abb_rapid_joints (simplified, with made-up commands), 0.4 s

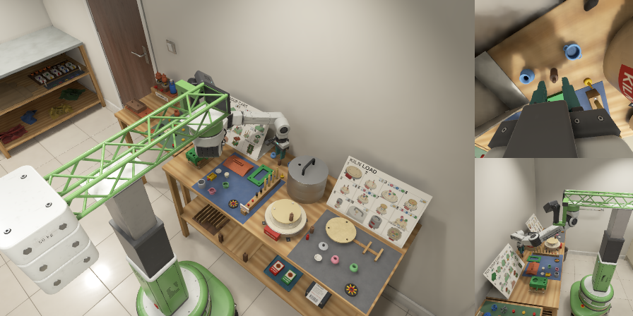R joints -41 69 98 76 -71 -78 -23, 848 -22 884, 0 0 -100, -26 -97 0, 33. Torso joints 526. Base. Camera -354 -835 2305, 51 49 -71, 67 -74 -4
MoveAbsJ [-40.8,69.1,97.8,75.6,-71.0,-77.8,-23.1], v10, fine, tool0;
g_MoveTo 32.8;
Set_torso [526.0];
Set_base [0.0,0.0,0.0];

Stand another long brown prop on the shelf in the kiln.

MoveAbsJ [-40.6,68.5,97.7,74.6,-71.1,-77.5,-22.8], v10, fine, tool0;
Set_base [0.1,-0.1,0.0];
